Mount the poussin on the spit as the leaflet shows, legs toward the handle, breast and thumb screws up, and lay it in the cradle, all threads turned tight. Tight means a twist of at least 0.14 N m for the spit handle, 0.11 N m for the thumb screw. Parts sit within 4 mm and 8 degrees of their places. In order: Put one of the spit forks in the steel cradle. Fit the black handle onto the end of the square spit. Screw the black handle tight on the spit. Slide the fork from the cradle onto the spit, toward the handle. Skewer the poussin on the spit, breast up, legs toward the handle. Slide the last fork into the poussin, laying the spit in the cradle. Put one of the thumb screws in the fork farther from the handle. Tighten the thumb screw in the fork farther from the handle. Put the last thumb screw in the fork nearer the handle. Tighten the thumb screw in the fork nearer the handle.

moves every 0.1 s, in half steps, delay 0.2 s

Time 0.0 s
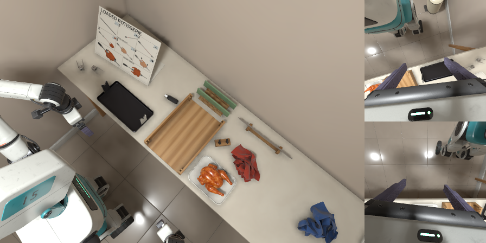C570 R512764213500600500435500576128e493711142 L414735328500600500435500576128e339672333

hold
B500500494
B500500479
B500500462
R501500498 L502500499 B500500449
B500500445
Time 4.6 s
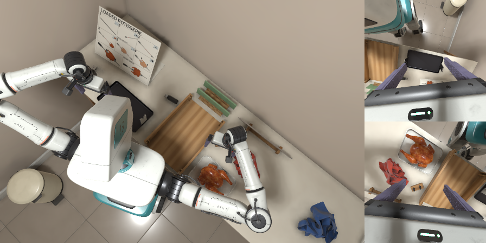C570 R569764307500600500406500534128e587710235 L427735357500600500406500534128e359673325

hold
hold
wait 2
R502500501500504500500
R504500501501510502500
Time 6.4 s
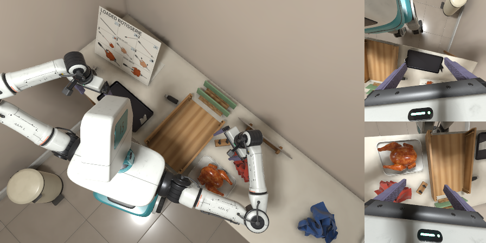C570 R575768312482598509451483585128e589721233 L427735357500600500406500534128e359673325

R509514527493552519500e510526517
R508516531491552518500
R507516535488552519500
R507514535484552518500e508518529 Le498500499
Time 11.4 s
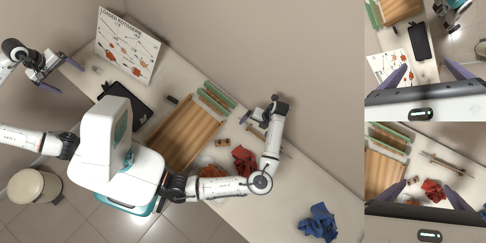C570 R615765335500600500590500457128e590706264 L397731375531594511436530430128e337694310

L466538524476448476500e476562504
R500500500 L476542524473450478500e482562513
L487546523471454479500e486562521
L495550524468456480500e490558526
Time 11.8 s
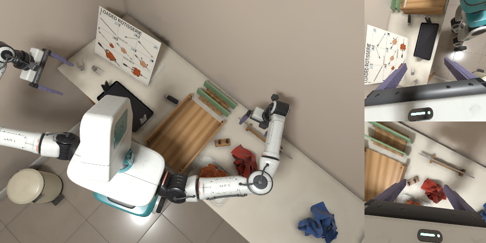C570 R615765335500600500590500457128e590706264 L388738380545589512476525406128e330707309

L504550524465458484500e495552532
L511550526464462488500e499550539
L519550526465464492500e503548547
L526546526464466494500e507538548
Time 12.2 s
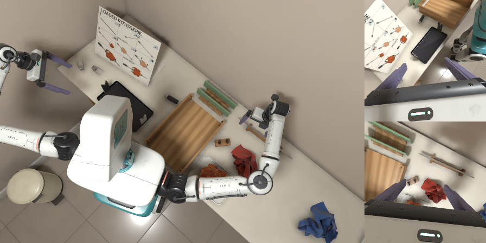C570 R615765335500600500590500457128e590706264 L388749385555584506511500401128e328720315

L531544523465468498500e511526549
L533540524465470505500e515518550
L533536524469470508500
L529532523469470512500e520506547
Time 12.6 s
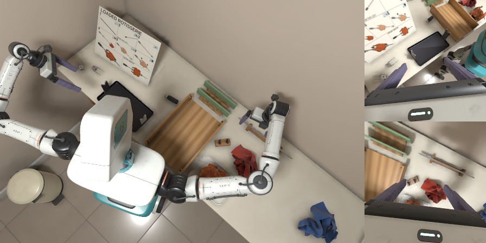C570 R615765335500600500590500457128e590706264 L394760391557582497535473410128e330728325

Re499496498 L527528522473470515500e522496546
Re498498499 L522524523476470518500e523486542
L518518526477468522500e526480541
L511514526480466526500e528470541
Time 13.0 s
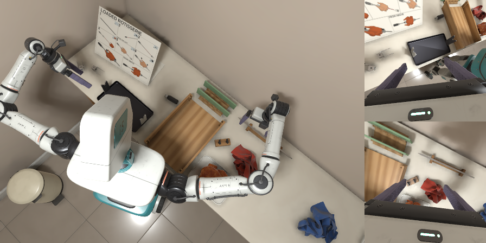C570 R615765335500600500590500457128e590705264 L400766396551586491555460427128e335730336

L504510522485468525500e524466532
L496506522489468524500e520470524
L490502522493468525500e519468520
L485498523495468526500e518464516
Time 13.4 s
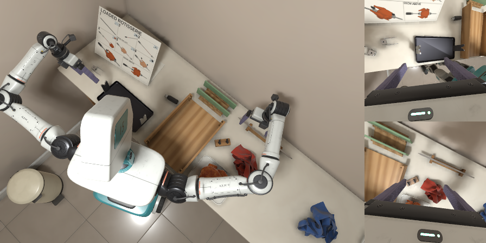C570 R615765335500600500590500457128e590705264 L402769401536592489578463449128e340724345

L481492522497470524500e518464511
L477490521498470522500e516464509
L474488519500472521500e513466504
L474488518503474520500e512468501
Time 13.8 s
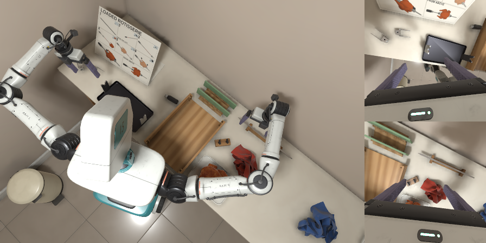C570 R615765335500600500590500457128e590705264 L399768406521598492593478472128e344716349

L475486516504476516500e509472498
L475484514504478514500e509474498
L476486512502480513500e509476498
L481488509503484511500e508480500
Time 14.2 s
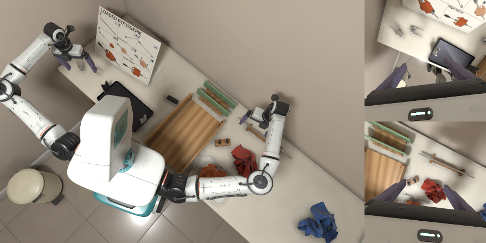C570 R615765335500600500590500457128e590705264 L393765410509600497599491491128e347709349

L485490508504486509500e505484497
L488492505503490505500e504490499
L491494504501494502500
hold
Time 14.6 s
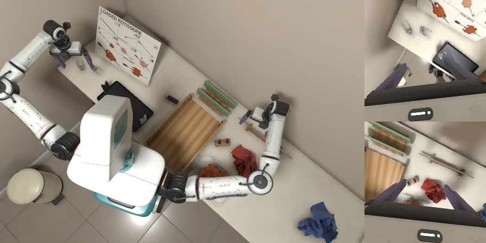C570 R615765335500600500590500457128e590705264 L389762412501600500600499503128e349705349

hold
L499504502500500500488
L492522514500496500500e501514511
L482544532500492500467e503530520
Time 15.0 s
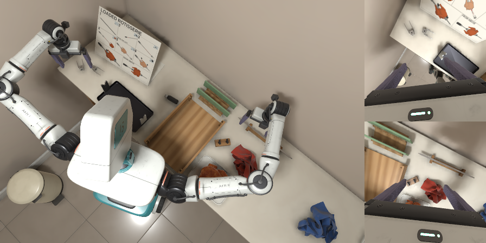C570 R615765335500600500590500457128e590705264 L388762412500600500600500505128e349704349

L472564548500488500500e507540527
L467578557500484500460
L466582561500482500470
L466582561502484501468e526534539
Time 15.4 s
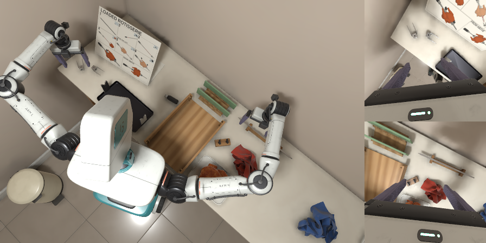C570 R615765335500600500590500457128e590705264 L383773420500600500599500512094e350710352

L466582561502484501500
L466582561502484501487
L472580554502486501500
L480576540502488501500
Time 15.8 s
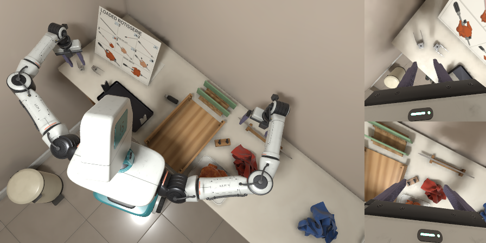C570 R615765335500600500590500457128e590705264 L376791433500600499597500525045e356717360

L488560521
L495542509
L501520502
hold
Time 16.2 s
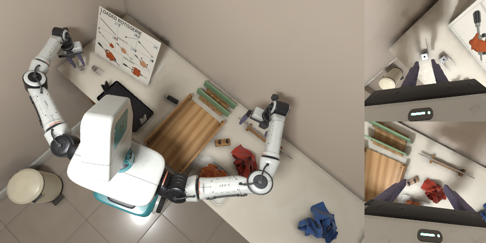C570 R615765335500600500590500457128e590705264 L372806441500600499595500532042e364725367

L500500500
hold
L500502500
L499510502500498500500
